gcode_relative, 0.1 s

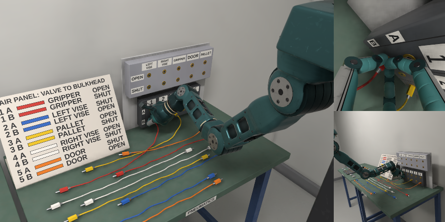R 705 2 61, 77 -3 -63, 28 -88 39, 1, tips 0 -11 150, -1 -1 145, -11 6 151. Base. Camera -265 531 739, 74 -45 -50, -50 -86 5

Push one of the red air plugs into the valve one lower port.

G91 G1 X-3.5 Y-0.5 Z0.1 A0.0 B0.0 C0.0 S10.4
M100 (thumb) 0.0 -5.9 3.3
M100 (index) 5.9 3.8 5.7
M100 (middle) -5.6 3.0 5.0
